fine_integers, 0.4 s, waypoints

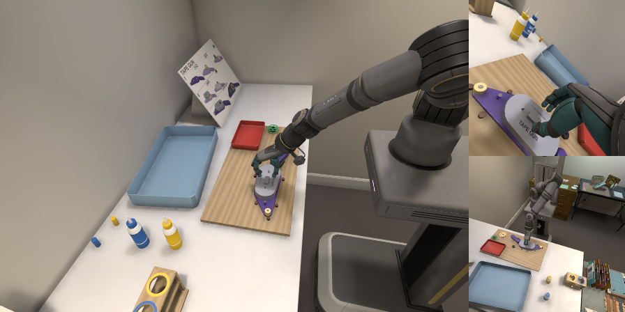R 472 77 81, 0 0 -100, 100 1 0, 32, tips 13 17 105, 18 61 105, 3 62 105. Base. Camera 372 649 662, 25 -72 -65, -96 -25 -9
47169,7656,8148,-22130,-22264,3,3193,1253,1699,10482,1805,6137,10547,304,6167,10516,0,0,0

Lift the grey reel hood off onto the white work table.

47257,7495,5753,-22124,-22272,0,1763,1312,2776,10284,1755,5367,10402,305,5646,10517,52,-86,-5
